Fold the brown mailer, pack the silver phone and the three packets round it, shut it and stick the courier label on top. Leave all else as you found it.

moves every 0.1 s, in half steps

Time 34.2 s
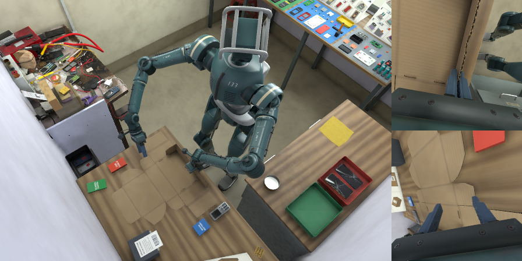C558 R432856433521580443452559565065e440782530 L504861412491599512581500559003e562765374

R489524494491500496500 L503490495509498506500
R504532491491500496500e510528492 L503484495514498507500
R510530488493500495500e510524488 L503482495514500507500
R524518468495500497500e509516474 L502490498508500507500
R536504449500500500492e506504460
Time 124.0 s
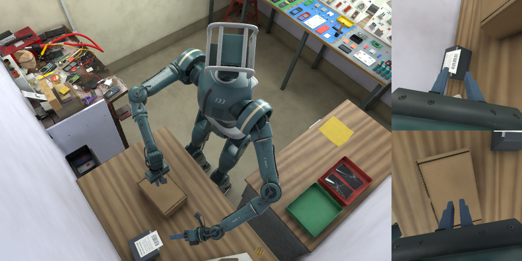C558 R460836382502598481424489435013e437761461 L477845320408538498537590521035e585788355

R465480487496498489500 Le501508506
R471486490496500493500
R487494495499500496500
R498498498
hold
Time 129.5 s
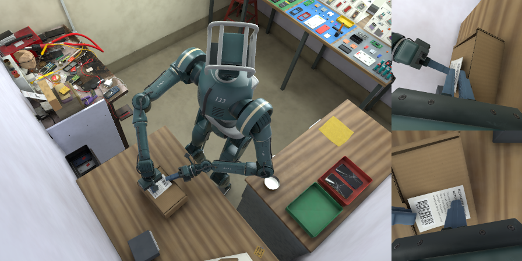C558 R452852379509597480424493435000e440773460 L467847392406523475519597517014e593829400

L500498498
R498516500
hold
L502500502
L517498513
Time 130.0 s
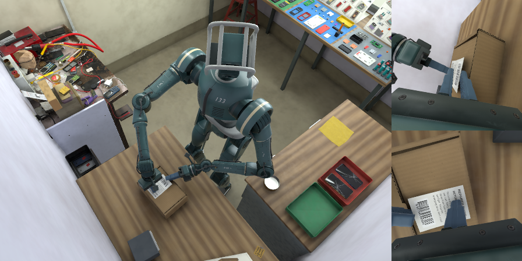C558 R452852379509598480424493435000e440773460 L467847392406523475519597516016e593829400

L530496526
L535494529
R500512500 L536494525502500500510
R500492500 L541488493507500494500
R505472505 L546478457512500487517
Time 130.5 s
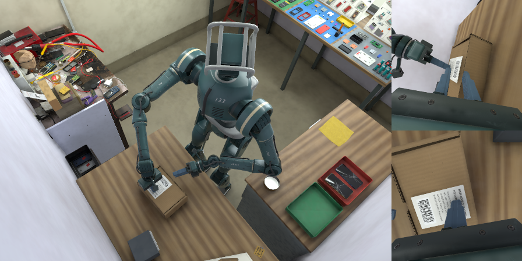C558 R452851379509598480424494435000e440773460 L478844396407527476522595520030e603826401

R527474523 L549472443513500485500
R548496543 L549472443513500485510
R534526534e487498517 L549474443513500485500
R511540512 L546476445511500485500
R502530500 L527484466507500492500
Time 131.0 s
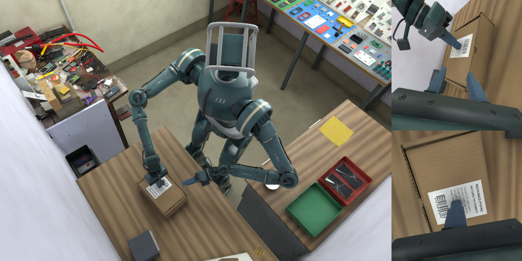C558 R459852385509597479424493435000e436771464 L490838382411541480534589530045e613806378

hold
L500502498
hold
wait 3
R502514502
R502492502
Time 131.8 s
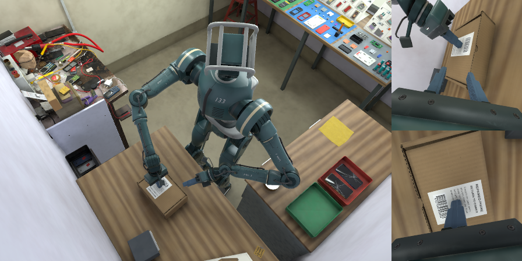C558 R459852385508597479424493435000e436771464 L492837381411542480535589531045e614804377

R508472507
R528474525
R546496543
R535526531
R513542512e507516492
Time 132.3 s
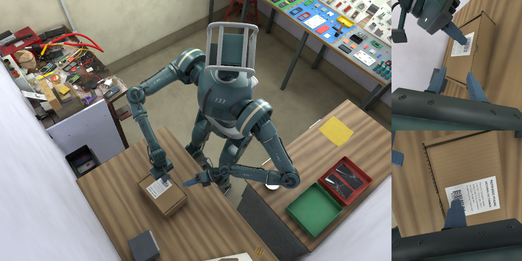C558 R466851391509597479424493435000e433769467 L492837381411542480535589531045e614804377

R502532500
L500502500
hold
hold
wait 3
R498512502
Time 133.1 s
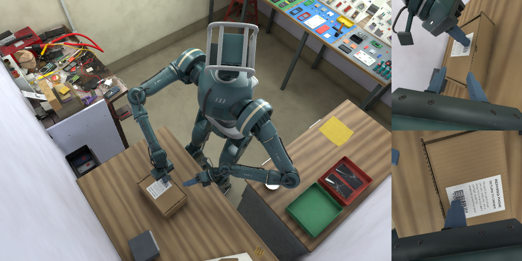C558 R466853391509597479424493435000e434769466 L492837381411542480535589531045e614804377

R497476505
R492438512502498500516
R475430528
R461450545500500500529
R452462553e466466560
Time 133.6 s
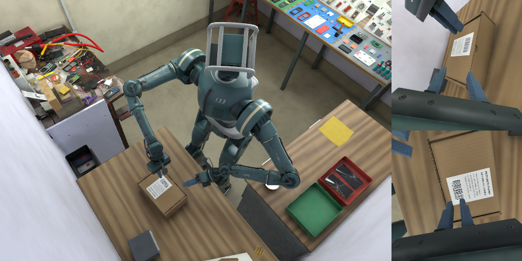C558 R461841397509598480425493435019e428763474 L492837381411542480535589531045e614804377

R450464556500500500526
R452464555
R456468552
R474482532
R492494510
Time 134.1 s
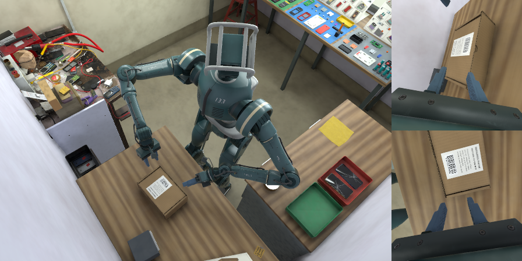C558 R450832410508597479424493435045e422757489 L492837381411542480535589531045e614804377

hold
R500500498
hold
hold
hold
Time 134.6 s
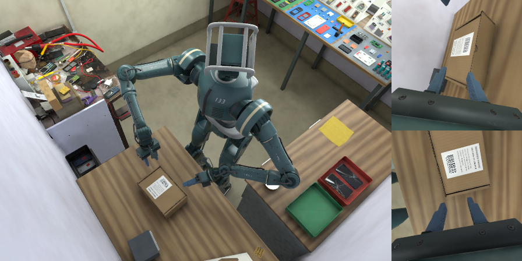C558 R449832410509598480424493435045e422757489 L492837381411542480535589531045e614804377

hold
hold
hold
hold
hold
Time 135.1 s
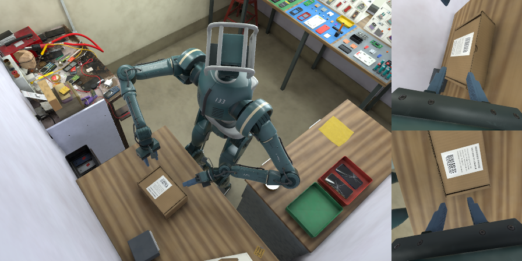C558 R449832410509598480424493435045e422757489 L492837381411542480535589531045e614804377

done
